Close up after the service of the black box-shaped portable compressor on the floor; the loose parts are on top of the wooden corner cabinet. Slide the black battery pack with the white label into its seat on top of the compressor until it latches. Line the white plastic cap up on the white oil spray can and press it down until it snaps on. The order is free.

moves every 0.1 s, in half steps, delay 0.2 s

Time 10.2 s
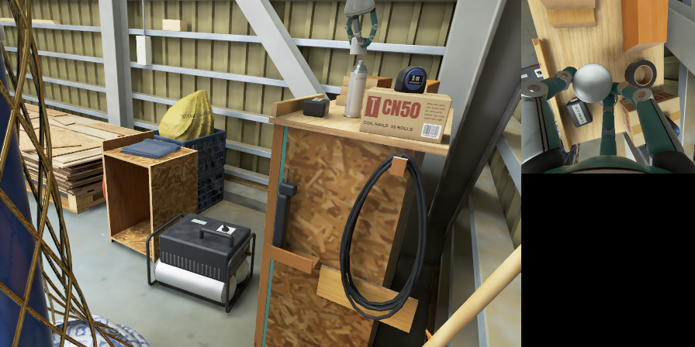C519 R582484539536591519542503409033t500444646i507505646m493505646e495441511

R494538456
R497544480
R495544493t500508500i498497498m502497499
R496536499t500512501i496494498m504495499
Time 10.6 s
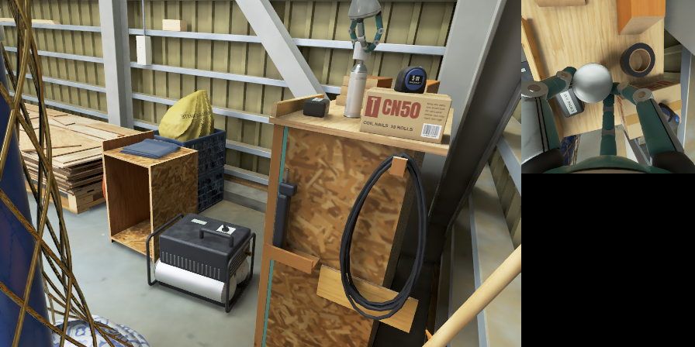C519 R582488525534592519542504409033t500443646i507505646m493505646e495444507

R496528499t500516500i495492496m505493498
R498522498t500521499i493488494m506490496
R498518498t500524498i491485492m507487494
R498520498t500528496i489482490m507484491
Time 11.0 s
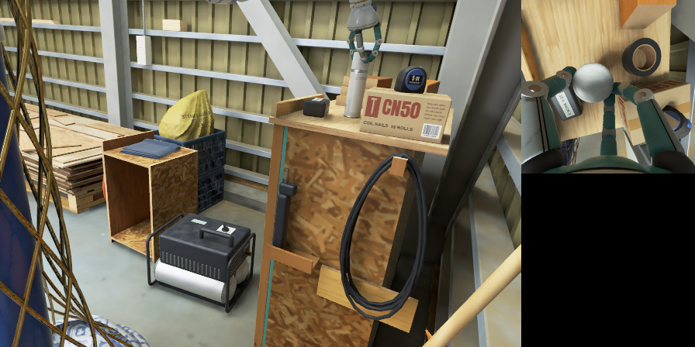C519 R581495525533592519542503409035t500443647i508507647m494506647e494448505

R498520500
hold
Rt500509500i496495497m500495499
R498508502t500513500i494493496m500493498
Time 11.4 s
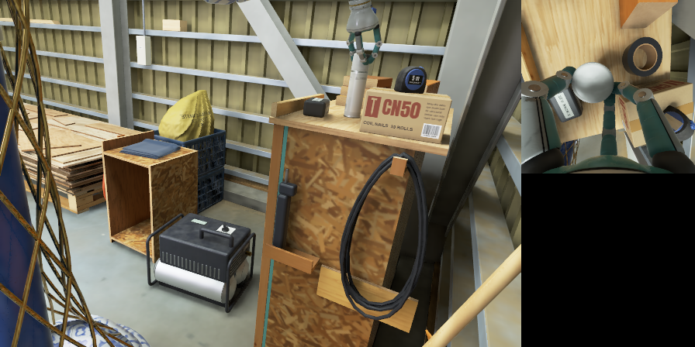C519 R581496524534592520541504409034t500443647i508506647m495506646e494449505

R498498502t500519499i492491494m500490498
R498482502t500524499i490487493m501488497
R496478501t500528498i489484491m503485496
R494478499t500530496i490482490m505483493
